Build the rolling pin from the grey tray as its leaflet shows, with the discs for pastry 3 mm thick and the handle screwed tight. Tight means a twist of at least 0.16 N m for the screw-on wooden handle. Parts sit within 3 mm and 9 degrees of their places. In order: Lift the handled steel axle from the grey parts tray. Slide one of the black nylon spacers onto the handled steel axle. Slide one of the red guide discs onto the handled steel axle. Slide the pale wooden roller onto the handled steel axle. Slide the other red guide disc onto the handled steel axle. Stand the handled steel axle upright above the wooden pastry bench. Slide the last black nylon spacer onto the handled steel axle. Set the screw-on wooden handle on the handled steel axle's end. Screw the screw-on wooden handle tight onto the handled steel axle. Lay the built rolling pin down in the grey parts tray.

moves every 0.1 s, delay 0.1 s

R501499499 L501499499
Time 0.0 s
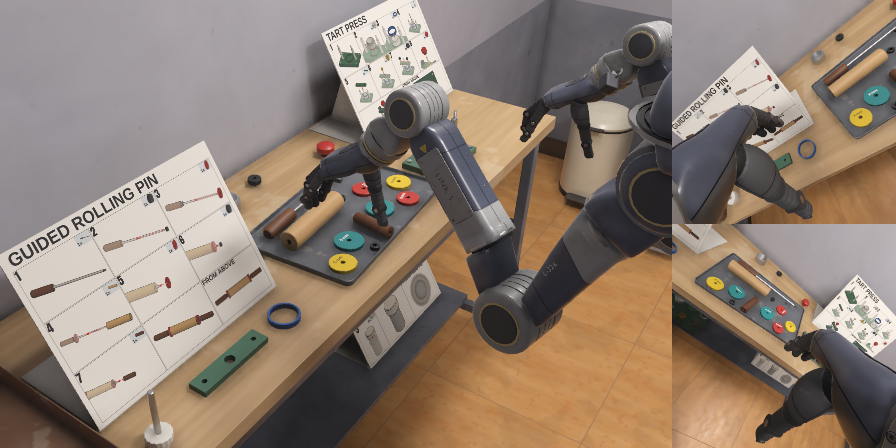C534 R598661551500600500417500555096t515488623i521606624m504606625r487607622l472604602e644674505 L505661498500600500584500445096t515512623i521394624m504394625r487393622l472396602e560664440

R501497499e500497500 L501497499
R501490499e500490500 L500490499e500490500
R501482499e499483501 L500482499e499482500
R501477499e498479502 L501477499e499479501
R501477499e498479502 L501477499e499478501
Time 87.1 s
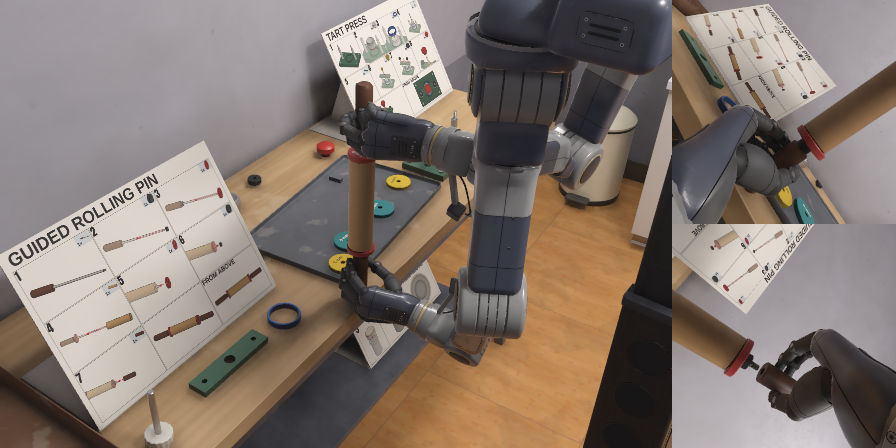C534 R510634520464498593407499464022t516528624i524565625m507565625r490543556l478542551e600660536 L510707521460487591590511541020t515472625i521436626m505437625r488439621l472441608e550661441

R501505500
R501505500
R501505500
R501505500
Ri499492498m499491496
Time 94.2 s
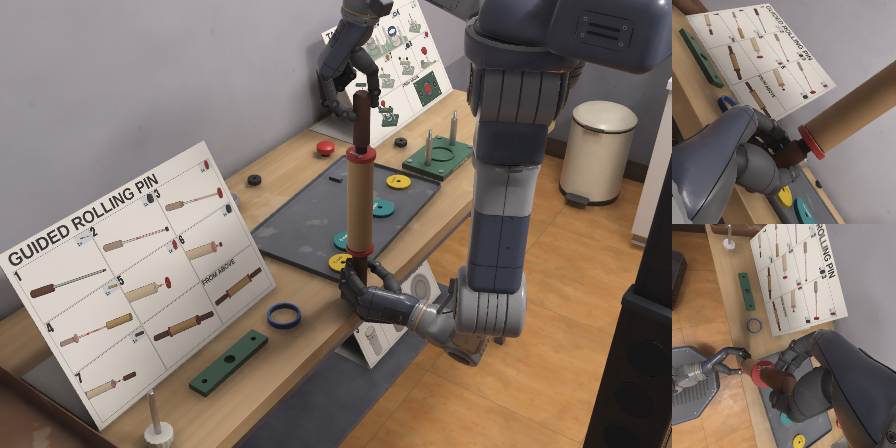C534 R509628521541591501409541497024t515528624i524567625m506568625r490541557l478541551e568586476 L510707521460486591591511541020t516471625i521436626m504437625r488439621l472441608e550661441

R503499504500552499500t503522493i498489497m499487495r500502499e505506496
R504499503500547499500e503497497
R503499502500537499500e503492497
R503499501499524499500
R502499500499510499500
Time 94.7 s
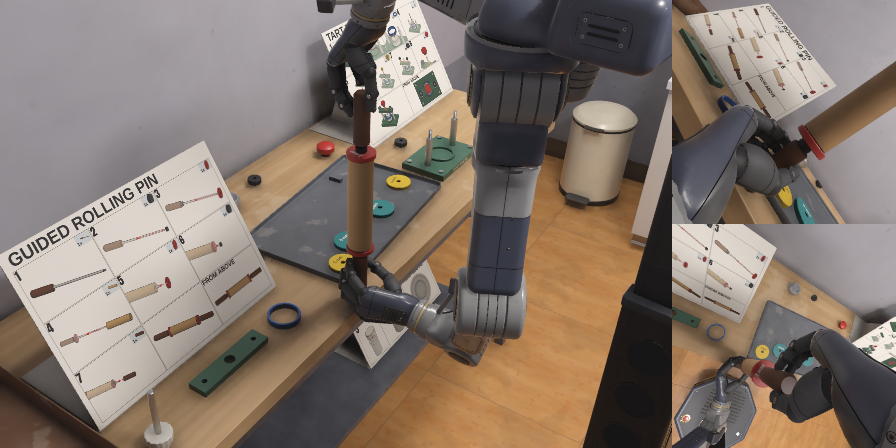C534 R509629522526592470440540569024t515528623i524567625m506568625r490543556l478542551e572588473 L510707521460486591591511541020t516471625i521436626m504437625r488439621l472441608e550661441

Lt494469487m501507497l500501500
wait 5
R502498500
hold
hold
Rt503517495i498491497m500489496
R502498500499496499500t501507499i499497499m500496499
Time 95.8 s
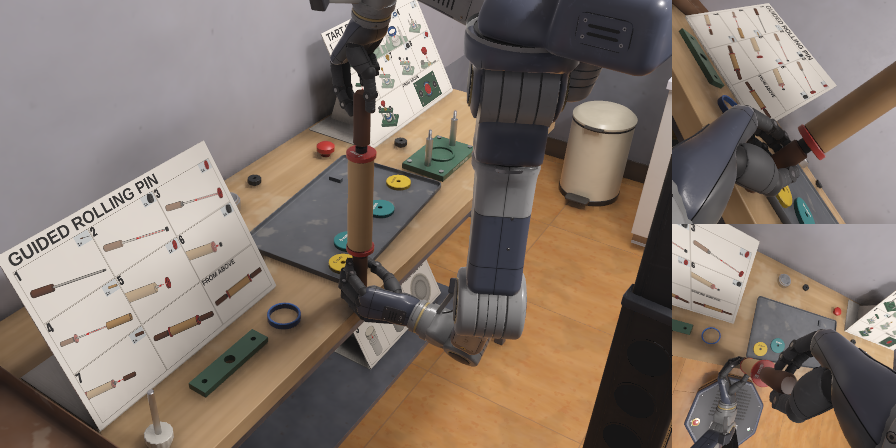C534 R509628522524591467446541574024t515528624i524567625m505568625r490543556l478541551e572588473 L510707521460487591591511541020t516471624i521436626m505437625r488439621l472441609e550661441

R501498499499483499500t500499500i500501500m500501500e498493501
R499499498499469500500t500498500i500502500m500502500
R498499497499456500500t499497500i500502500m500504500
R499499497500447500500e491501507
R500500497500444500500m500501500
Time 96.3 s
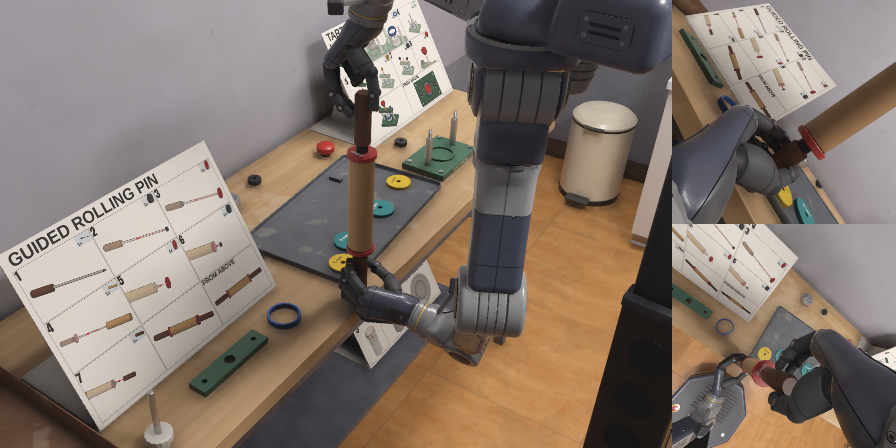C534 R509628521536591480420541544030t515525624i524569625m505571625r490543556l478541551e571586474 L510707521460486591591511541020t515471624i521436626m505437625r488439621l472441609e550661441

R501500496500444500500m500499500
R502499496499443500500
R503500496499443500500
R504500497500444500500t500500499
R505500498500444500500
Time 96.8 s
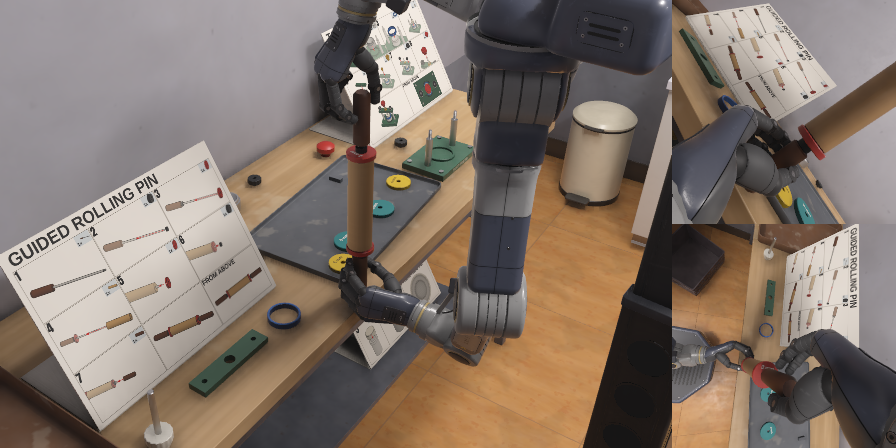C534 R509628521537591519419542459032t515524624i524570625m505571625r490543556l478541551e566586478 L510707521460487591591511541020t515471624i521436626m505437625r488439621l472441609e550661441

R505499499499443500500t500501499e495495505
R505499499499443500500e498493503
R506500500499444500500e498498502
R506500501499446500500e498499502
R504499501499456500500t500501500e499498501
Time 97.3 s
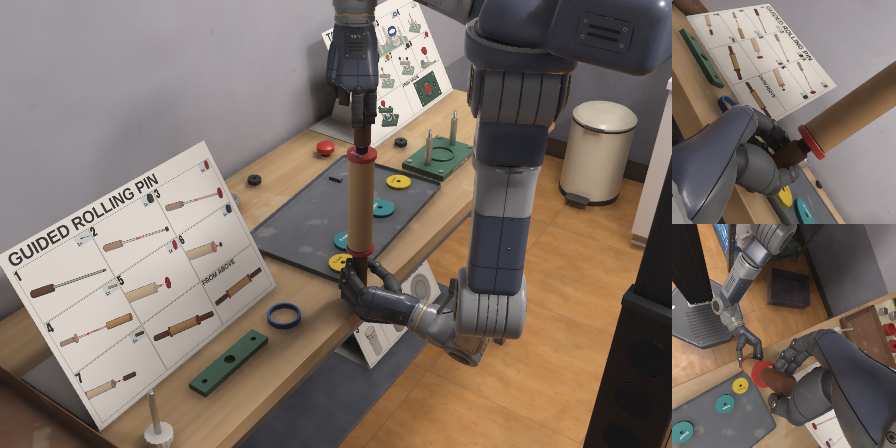C534 R510628520497591541508541409032t515524623i524570625m505571625r490543556l478541551e564585480 L510707521460486591590511541020t515471624i521436626m505437625r488439621l472441609e550661441

R503500501500469500500
R502500501500484500500
hold
hold
hold
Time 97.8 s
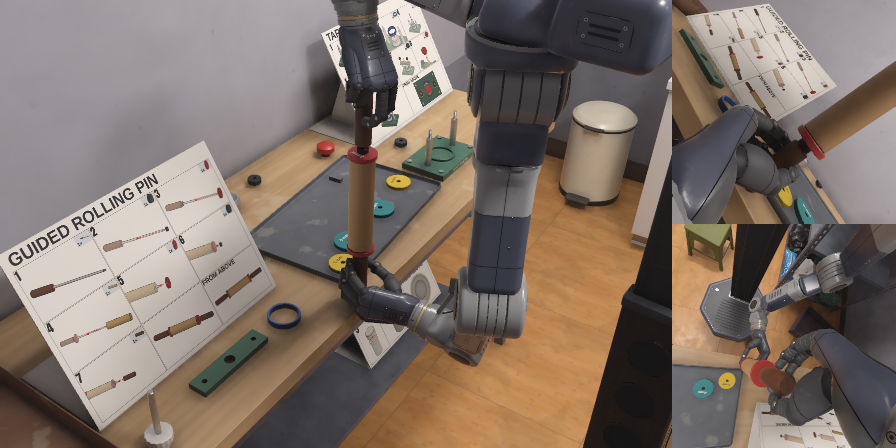C534 R510628520478591534550541424031t515524623i524570625m505571625r490543556l478541551e564585480 L510707521460486591591511541020t515471624i521436626m505437625r488439621l472441609e550661441

Rt500500501
hold
R501500501
hold
Rt500499500r500499501l500500501
Ri500501500r500498504l500500503
Rt500498500
Rt500504500i500496500m501496500r500498509l501498507
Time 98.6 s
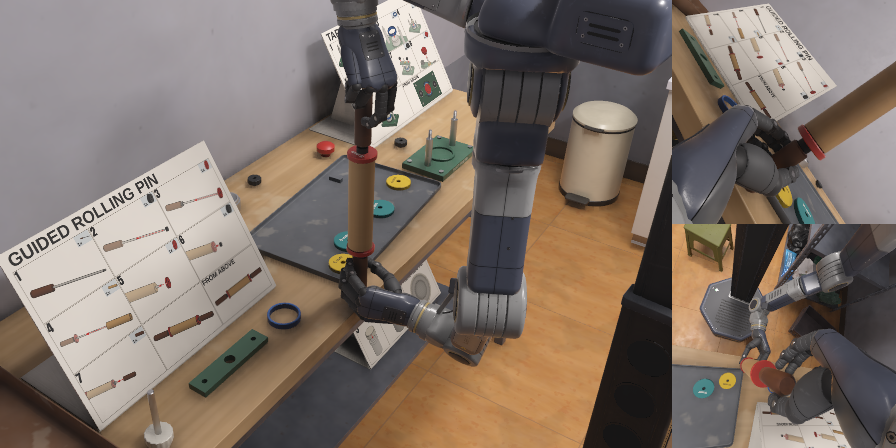C534 R510628521478591534550541423032t515523624i524571625m505571625r490542557l478541552e564585480 L510707521460486591591511541020t515471624i521436626m505437625r488439621l472441609e550661441

Ri500496500
Ri500496500m501496500
Rt501504499i500498500m500499500 Ll501502500
Rt502516495i499493498m500494497r500501498l500500499
Rt503528490i498487496m499488495r500500497l500500497
R501500500500506500500t503529489i498485495m499486494
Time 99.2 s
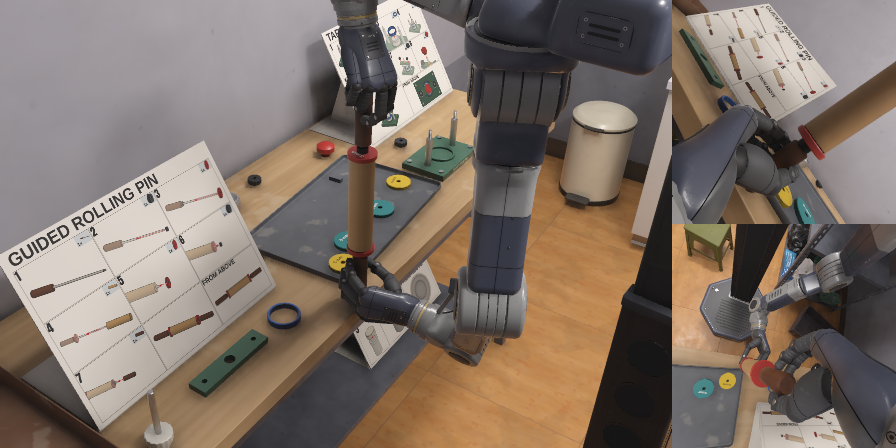C534 R510628521478591534550540423026t515527624i524568625m506568625r490540566l479539559e564585480 L510707521460486591591511541020t515471624i521436626m505438625r488439621l473441609e550661441

R500499500500517501500t503529489i498485495m499484494r500500497l501501497
R499499500501530501500r500500497
R498500500501542500500t504528490i498486496r500500497l501501498
R497500500501550500500t504527490r500500497l500500498
R497499501501553501500t504526491i498487497m500485495l500500498
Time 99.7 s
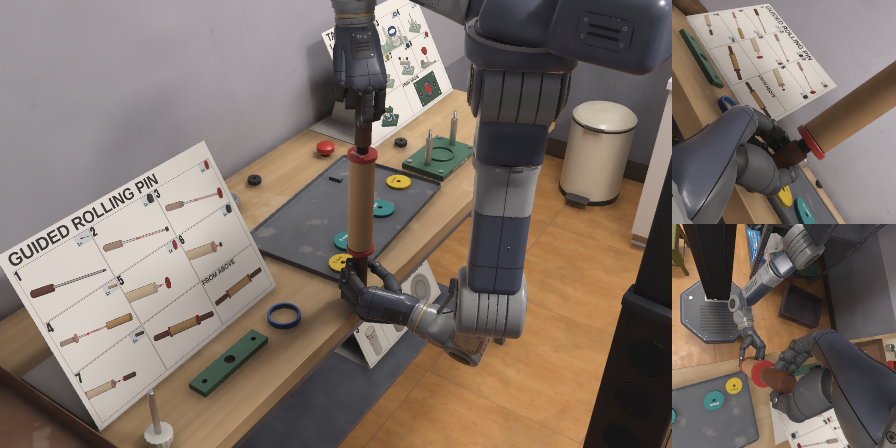C534 R510628521495592540513540409024t514528623i524567625m505568625r491540561l479540555e564585481 L510707521460486591591511541020t515471624i521436626m505437625r488439621l473441609e550661441

R498500502501553501500t504524492i498488497m500486495r500501497l500500498
R498500502501552500500t503523493i498489497m500487495l500501498
R499500503501552499500t503521493r499501498e506502494
R499500504501553499500t503520494i498490497m500488495r499501499
R500500503501553500500t503519494i498491497m500489496l500501499e510500491
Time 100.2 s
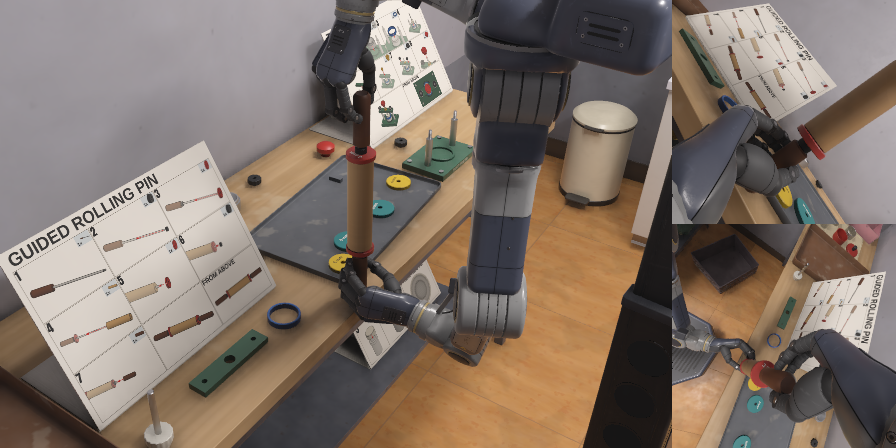C534 R509628521531592525431540440024t514528624i524567625m505568625r490541557l479541552e565586479 L510707521460486591591511541020t515471624i521436626m505437625r488439621l473441609e550661441

R501499504502553499500r500502499
R502499504501552499500e508503493
R502500504501552499500t503521493i498489497m500488495e508505493
R503499503500547499500t502523493i498488497m500487495e506507495
R503499502500536499500
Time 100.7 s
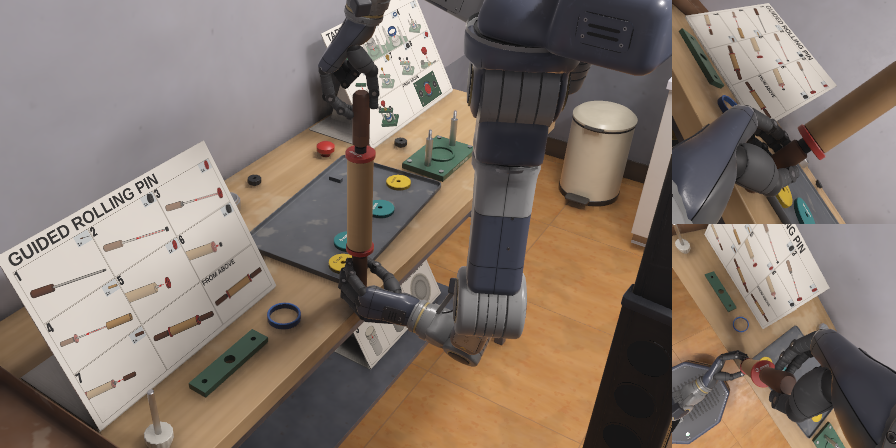C534 R509628522538592488412540526024t515528624i524567625m505568625r490543556l478542551e569587475 L510707521460487591591511541020t515471624i521436626m505437625r488439621l473441609e550661441

R502499501500523499500
hold
hold
Rt503521493i499489497
hold
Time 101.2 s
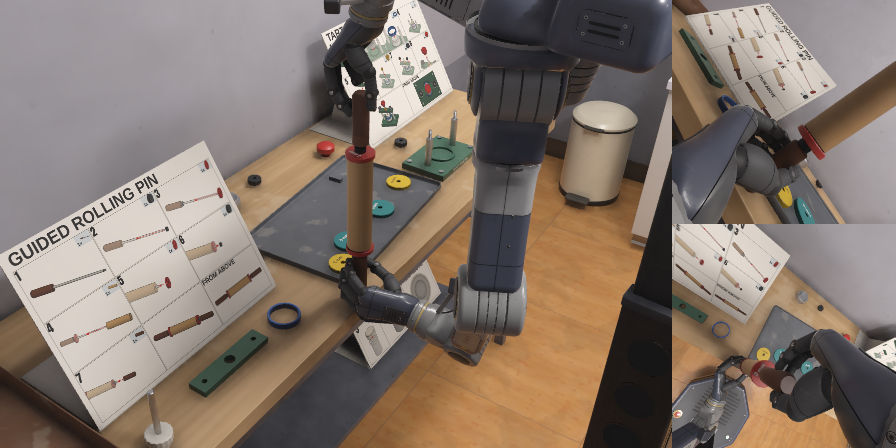C534 R509628522531592475428540557024t514528624i523567625m505568625r490543556l478542551e571590474 L510707521460487591591511541020t515471624i521436626m505437625r488439621l473441609e550661442

Rt503520494m501488495
hold
R502499500
hold
Rt502519494i498490497
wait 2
Rt501510498i499495499m500494498
R501499499499496500500t499500500i500500501m500499500
R501499498499483500500t500499500i500501500m500502500e498493501
R500499498500469500500t500498500i500503500m500503500
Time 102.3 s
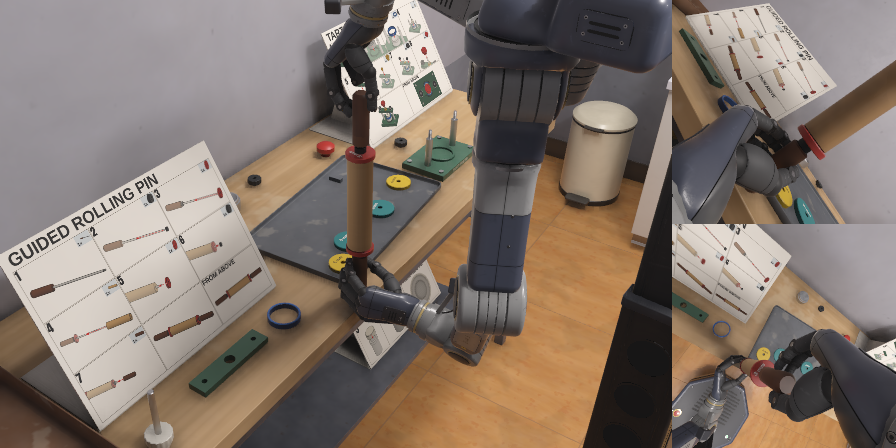C534 R509628522532592476427540555026t515527624i525568625m506568625r490543556l478542551e571590474 L510707521460487591591511541020t515471624i521436626m505437625r488439621l473441609e550661442

R500499497500456500500t500498500m500504500
R501500496500447500500e493491506
R502500496500443500500t500498500m500501500e492494507 Lt496469487m499507497r500502500l500502499
R503499496500442500500
R503499497500442500500
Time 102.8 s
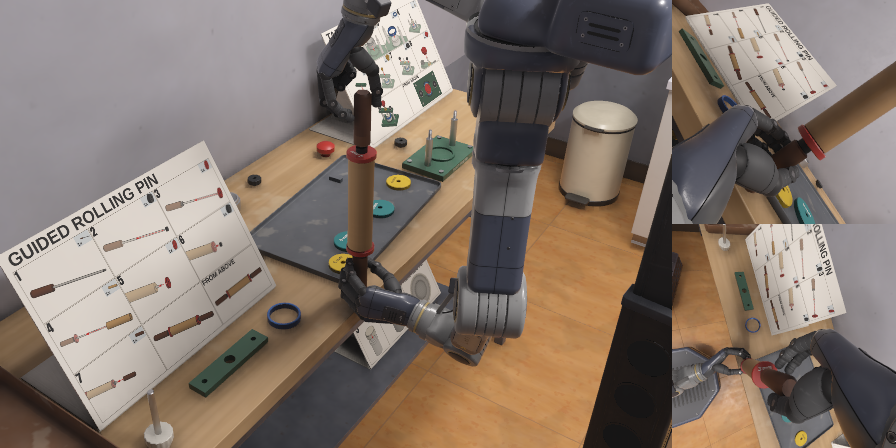C534 R509628521540591508411541481033t515524624i525571625m506572625r490543556l478542551e568586476 L510707521460487591591511541020t515471624i521436626m505437625r488439621l472441609e550661441

R504499497500443500500e493497507 L501503498r501504499
R505500498500443500500e495498505
R506500498500443500500e496496504
R506500499500443500500e497496503
R506500500499445500500r500499502l500499501e497500503
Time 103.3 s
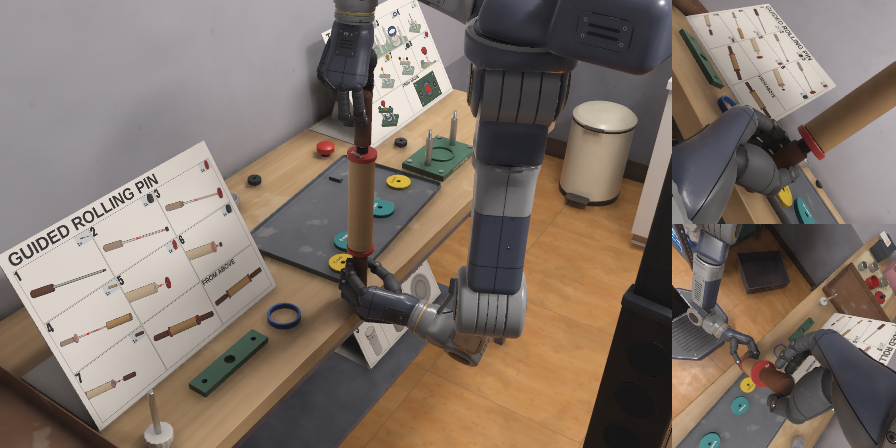C534 R510628520511591540476541412033t515523624i525571625m506572625r490543556l478542551e565585479 L510707521460486591590511541020t515471624i521436626m504438625r488439622l472441609e550661441

R505500501499456500500e498500502
R504500501500469500500l500499501e499497501
R503499500500484500500r500500502l500500501
Rl500500501
Rl501500501
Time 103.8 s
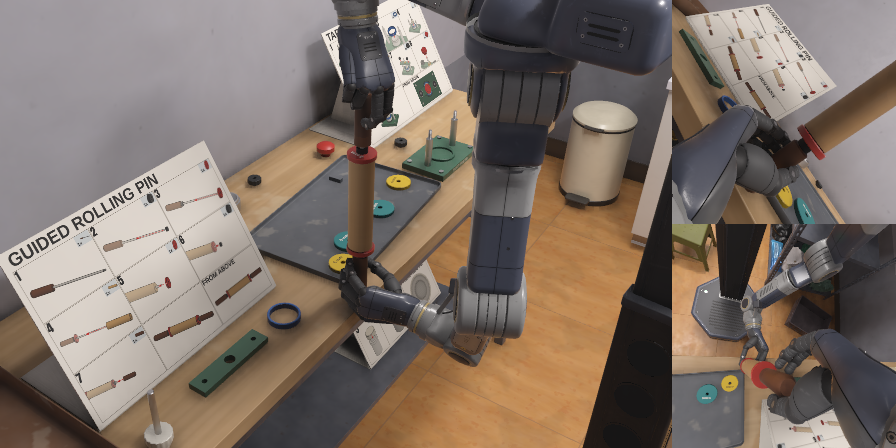C534 R510628520483591537539541417034t515523624i525571625m506572625r490542558l478541552e565584480 L510707521460486591590511541020t515471624i521436626m504438625r488439622l472441608e550661441

Rl501500501
hold
Rl500499501
Rt500505500i499495500m500495500r500498507l500498506
hold
Rt500505500i499495500m500495500
Rt500505499m500498499
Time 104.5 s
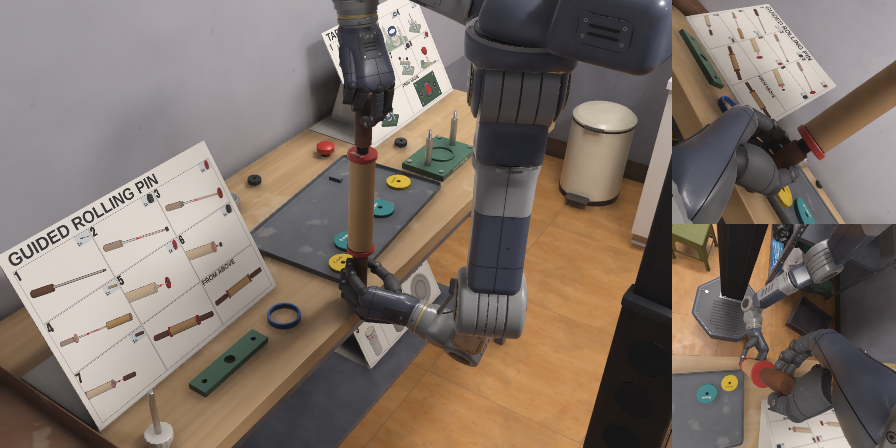C534 R510628520483591537539541418028t515525625i524568626m506568625r490540565l478539558e564584480 L510707521460486591590511541020t515471624i521436626m504438625r488439622l472441609e550661441

Rt502517495i499492497m500494497r500501498l501500499
Rt503527491i498488496m499489495r500500497l501500497
R501500500500506500500t503524492r500500497
R500500500500516501500t502524492i498487496m499487495r500500497l501500497
R498500500501529501500r500500497
R497500500501541500500r500500497l500500498
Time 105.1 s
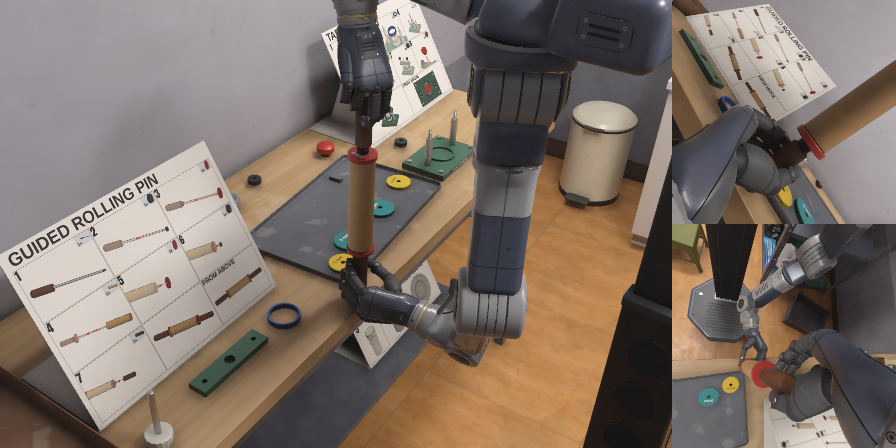C534 R510628520487592538530540413024t515528624i523566625m506568625r490540563l479539556e564584480 L510707521460486591590511541020t515471624i521436626m504438625r488439622l472441609e550661441

R498500501501548500500r500500497l500500498
R498500502501550501500
R498500502501550501500t503523493i498489497r500501497l500501498
R499499503501550500500
R499499503501550500500
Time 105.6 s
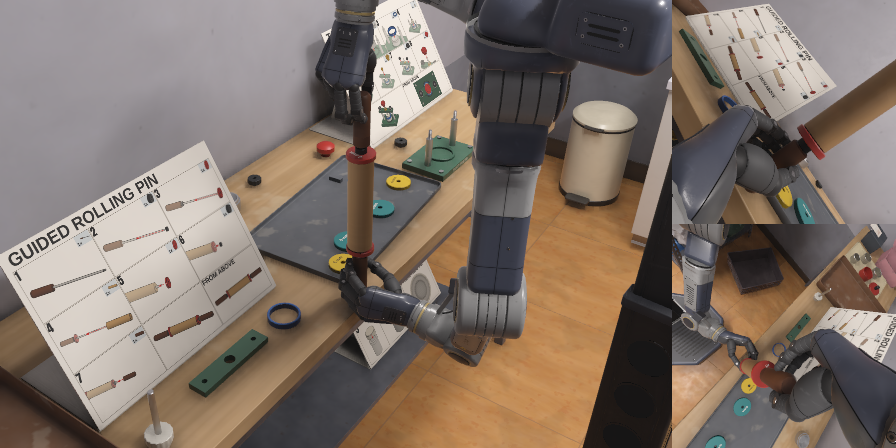C534 R509628521521592534452540422024t514528624i524566625m505568625r491540558l479540553e565585479 L510707521460486591590511541020t515471624i521436626m504438625r488439622l472441608e550661441

R499500503501549500500t503521493m501488496r499501499l500501499e506503494
R500500503501549499500i499489497e508497493
R501499504501550499500r499501499l500501499
R502500504501550499500t502520494r500501499e507504494
R503500504501550499500e506504494
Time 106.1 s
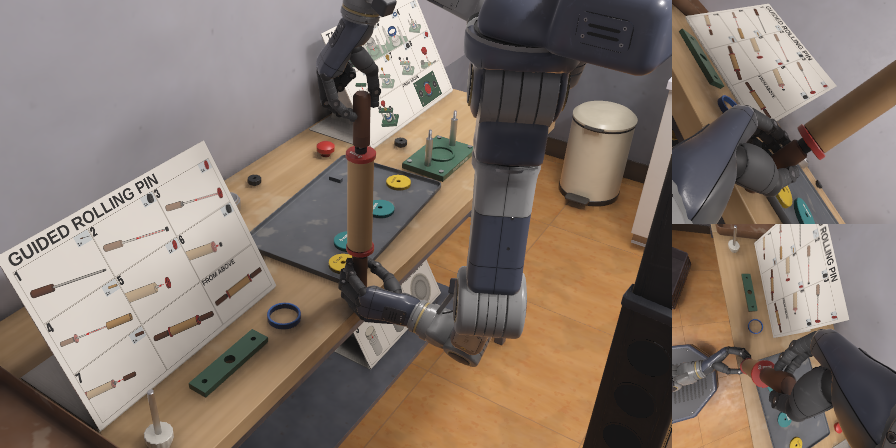C534 R509628521540592503409540493024t515528624i524566625m506569625r490542557l478541551e568586476 L510707521460486591591511541020t515471624i521436626m504438625r488439622l472441608e550661441

R503500503500545500500
R503499502500535500500t502519494i498490497r500501500e504503497
R502499501500522499500m499489496
R501500500500510499500e499495500
hold
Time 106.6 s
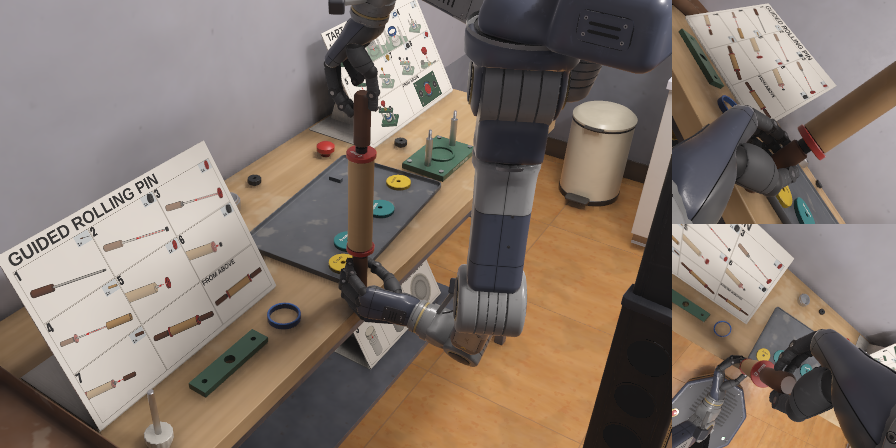C534 R509628522531592476427539556024t514528624i524566625m506568625r490543556l478542551e571588473 L510707521460486591591511541020t515471624i521436626m504438625r488439622l472441608e550661442

hold
R502499500t503520494m500488496
R502499500499499499500t501510497i499495499m500494498
R502499500499498499500t499500500i500499500m500499500
R501499499499490499500t500499500i500501500m500502500
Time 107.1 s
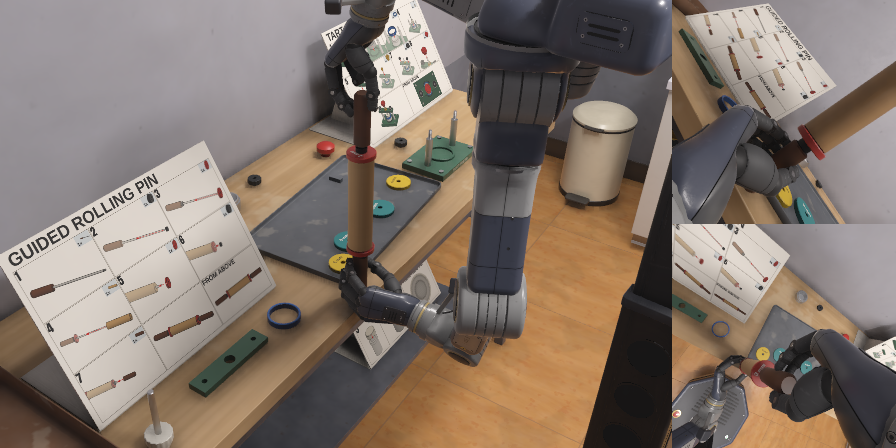C534 R509628522532592476428540557025t514527624i524567625m506568625r490543556l478542551e571587473 L510707521460486591591511541020t515471624i521436626m504438625r488439622l472441608e550661441

R500499498500476500500t500498500i500503500m500503500
R500500498500462500500t500498500i500503500m500504500
R500500497500450500500
R500499496500444500500m500500499e490500508
R502499495500443500500m500499500
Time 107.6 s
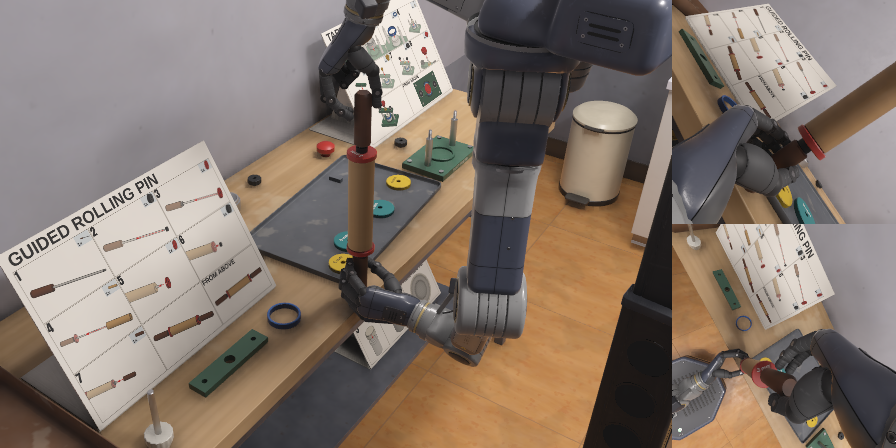C534 R509628521541591500409541501032t514524624i524570625m506572625r490543556l478542551e569586475 L510707521460487591590511541020t515471624i521436626m504438625r488439622l472441608e550661441

R503500496500443500500
R504500496500443500500e494497506
R505500497500443500500e495496505
R505499498500442499500e494498506
R506500499500442499500e495497505
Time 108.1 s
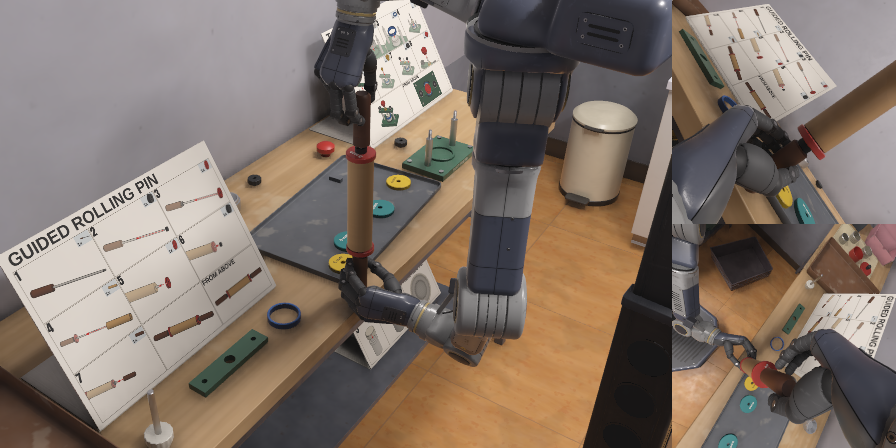C534 R510628520519591537457541420032t514524624i524570625m506571625r490543556l478542551e566585478 L510707521460486591590511541020t515471624i521436626m504438625r488439622l472441608e550661441

R506500500499443500500e497497503
R505500500499450500500e498500502
R504500501500463500500e499503501
R503500501500477500500
Lt495470488m501507497r500505498
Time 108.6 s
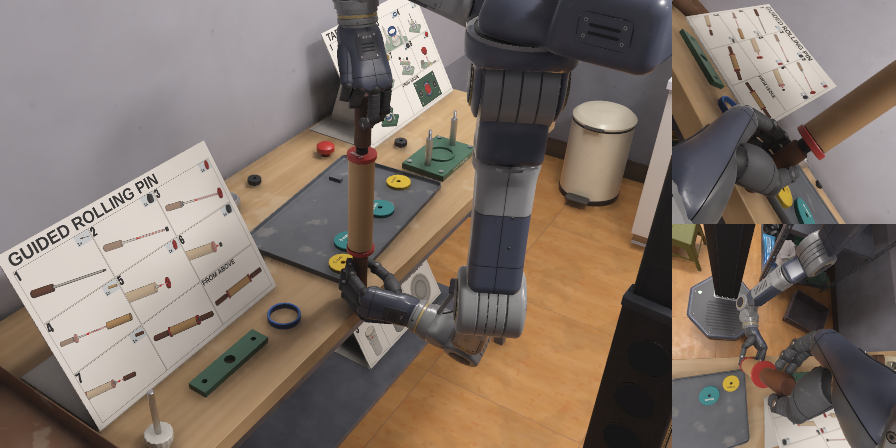C534 R510628520484591538535541416032t514524624i524570625m506571625r490543556l478542551e565585480 L510707521460486591590511541020t515471624i521436626m504438625r488439622l472441608e550661441

Rt500500499
R501499500500500500500
hold
Rt501503501i500495500m501495500r500497510l501497509
hold
Ri500495500m501495500
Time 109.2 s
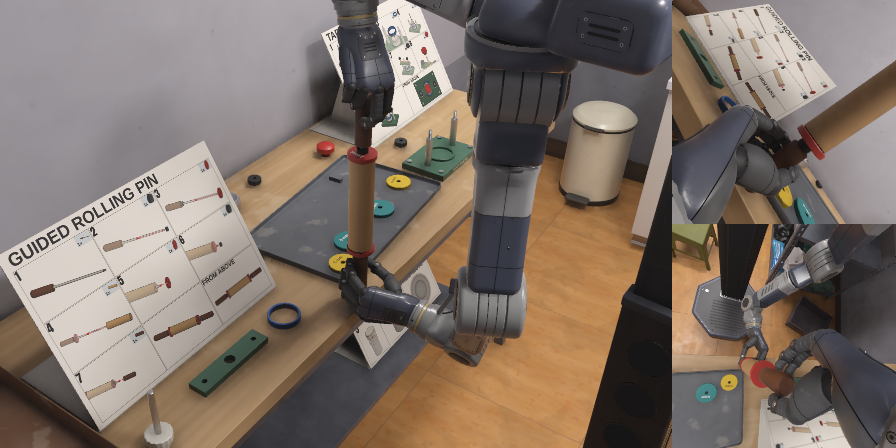C534 R510628520482591537539541418029t514524624i524568625m506569625r490541562l479539556e564586480 L510707521460486591590511541020t515472624i521436626m504438625r488439622l472441608e550661441

Rt501506499i499497499m500499499r500500502
Rt502518495i498492498m499494498r500501498l500501498
Rt503528490i498488496m499490495r500500497l501500497
R501500500500506500500t503524492r500500497l501500497
R500500500500517500500t502524492i498486496m500487495r500500497l501500497
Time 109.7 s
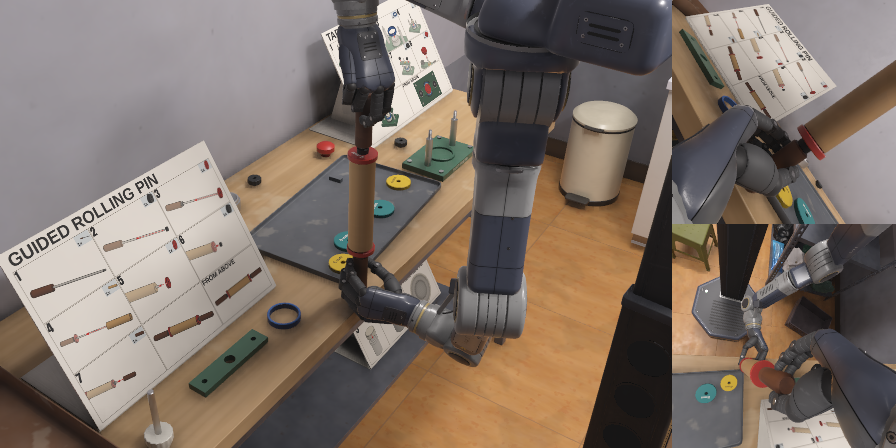C534 R510628520483591537539541417024t515527624i524567625m506567625r490540563l479539557e564586480 L510707521460486591590511541020t515471624i521436626m504438625r488439622l472441608e550661441

R499500501501529500500i498486496r500500497
R498500501501541501500r500500497l500500498
R498500501501548501500t503523493i498487496m500488496r500500497l500500498
R498500501501550500500t503522493l500500498
R498500502501550500500t503521493r500501498l500501498e505500495
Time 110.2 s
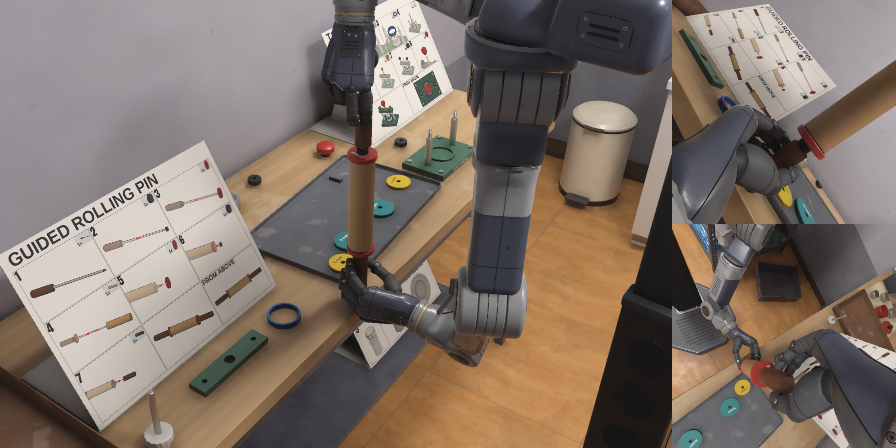C534 R510628520511592539477540411024t514527624i524566625m506567625r490540559l479539554e564585480 L510707521460486591590511541020t515471624i521436626m504438625r488439622l472441608e550661441

R498500502501550500500t503520494i498488497m499489496r500501498
R499500502501550500500l500501499e507502493
R500500503502549500500i499489497m500489497r499501499l500501499
R500500504501549500500t503519494
R501500504501550500500e506505494
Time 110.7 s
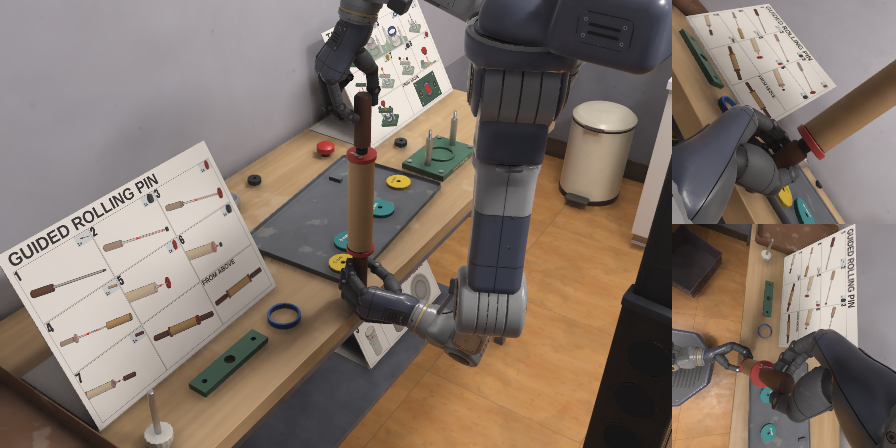C534 R509628521538592514414540468025t514527624i524566625m506567625r490541557l479541551e567586477 L510707521460486591590511541020t515471624i521436626m504438625r488439622l472441608e550661441

R502500504501550499500t502519495m499490497r500501499l500501499e508504493
R503500503500550499500i498490497e506507495
R502500503500545499500t502518495r500501499e506502495
R502500503500535499500m500491497e504495496
R502500501500522499500t503518495i498491498e503492497
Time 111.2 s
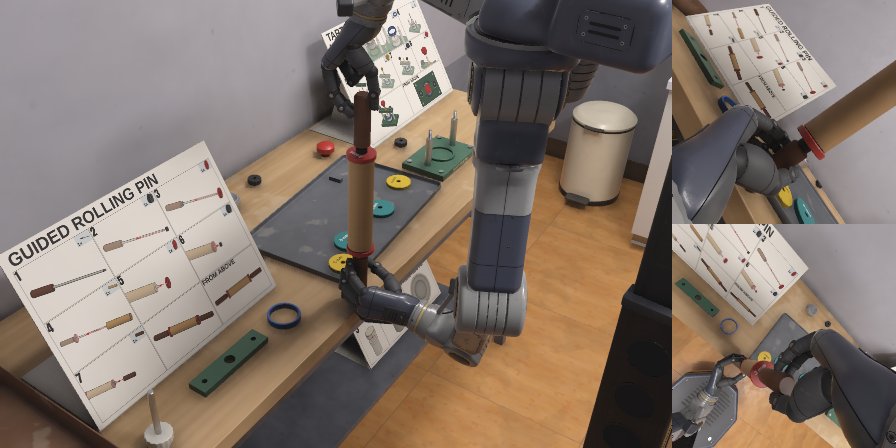C534 R509628521534592480421540547024t514526624i524565625m506566625r490543556l478542551e571589474 L510707521460486591591511541020t515471624i521436626m504438625r488439621l472441608e550661442

R502499500500510499500t503516496i498492498m500492497
Rt502514496i498493498m500493497
Rt502512497i499494498m500494498
hold
R502500500499499499500t501506499i499497499m500497499
R502500500499498499500t499500500i499500500m500499500
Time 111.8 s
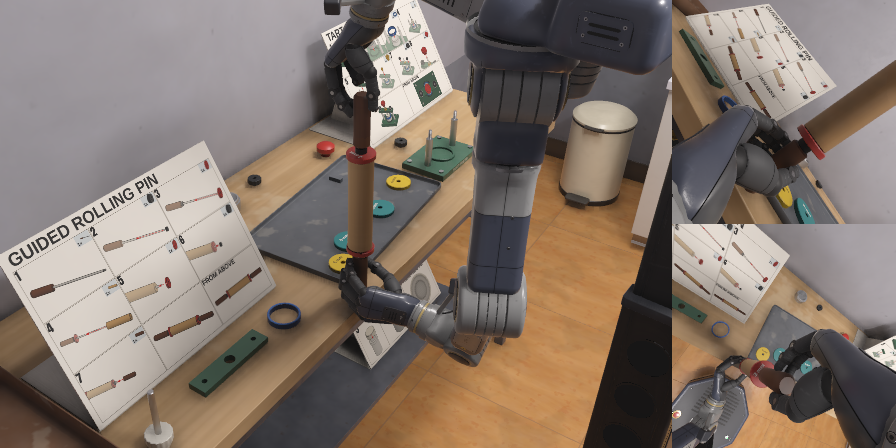C534 R509628521531592476428540557025t514526624i524566625m506567625r490543556l478542550e572587473 L510707521460486591590511541020t515471624i521436626m504438625r488439621l472441608e550661441

R501499499499490500500t500499500i500501500m500502500
R500499498500476500500t500498500i500503500m500503500
R500500498500462499500t500497500i500504500m500504500
R500500497500450499500i500503500e492501506
R500499496500444500500
